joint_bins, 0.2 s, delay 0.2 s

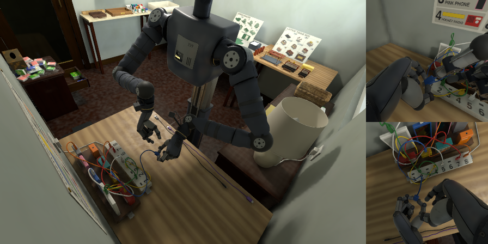R joints 44 10 -68 108 40 -92 134, 397 125 228, -21 72 -66, 58 -46 -68, 15, tips 15 26 124, 15 68 125, 6 43 74, -10 40 66, -21 39 60. L joints 19 51 -78 125 -33 -78 148, 415 164 153, 56 -41 -72, -69 -71 -12, 5, tips 18 -33 106, 18 -60 108, 7 -45 63, -10 -42 56, -22 -42 51. Torso joints 886. Base. Camera 708 497 856, -56 -42 -72, -69 71 12

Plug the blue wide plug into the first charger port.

127 124 122 120 123 135 131 40 128 128 128 128 128 128 128 128 128 128 128 128 128 128 128 128 128 128 128 128 128 128 0 128 128 128 128 128 128 128 128 128 128 128 128 128 128 128 128 128 128 128
